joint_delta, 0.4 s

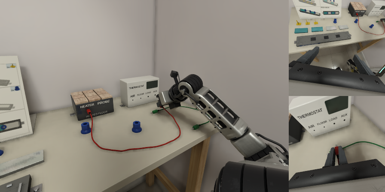R joints -21 61 54 116 -127 79 22, 396 -573 50, 71 -34 -61, -43 -90 0, 12. L joints 22 105 39 134 -48 72 18, 275 192 226, 56 -47 -68, -66 -75 -3, 110. Torso joints 232. Base. Head -52 20. Camera 98 -73 297, 58 -74 -34, -78 -62 0

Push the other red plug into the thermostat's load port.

R564643345271619327407488 L500501500499501500500500 B500500500 E501500
